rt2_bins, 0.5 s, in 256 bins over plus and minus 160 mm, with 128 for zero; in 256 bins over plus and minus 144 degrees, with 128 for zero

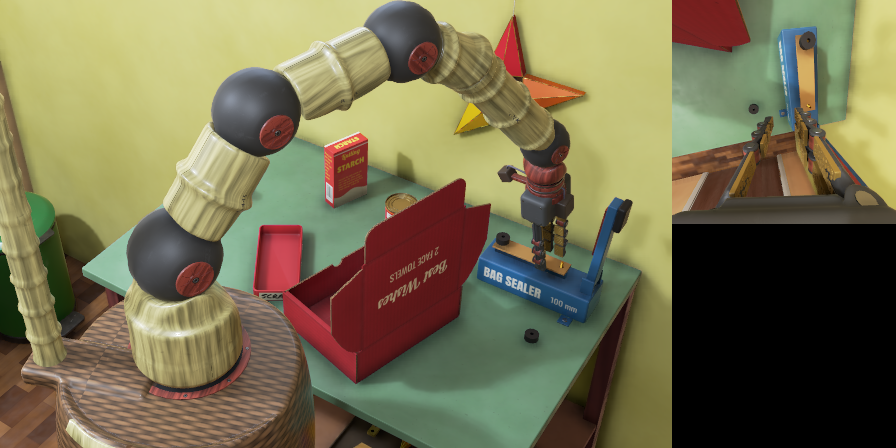R 556 -498 173, 15 -13 -98, 89 -41 19, 35. Base. Camera -898 -463 1425, 74 19 -64, 24 -97 -1

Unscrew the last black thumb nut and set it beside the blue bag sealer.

0 161 152 136 132 128 110 187 128 128 128
